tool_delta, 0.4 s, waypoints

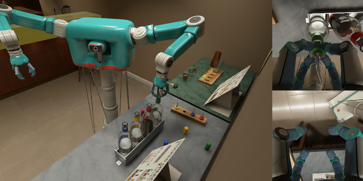R -634 461 767, 1 100 0, 100 -1 -3, 56, tips 0 -35 123, 34 0 123, 0 35 123, -35 0 123. L 141 529 679, -1 100 0, 2 0 -100, 23, tips 0 17 121, 18 0 121, 0 -19 121, -19 0 121. Base. Camera 814, 1 59 81, 100 -2 0

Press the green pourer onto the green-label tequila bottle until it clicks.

R498501499500500500501t500500500i500500500m500500500r500500500 L502500496501500500486t500471480i461500467m500541465r540500466 B500500500
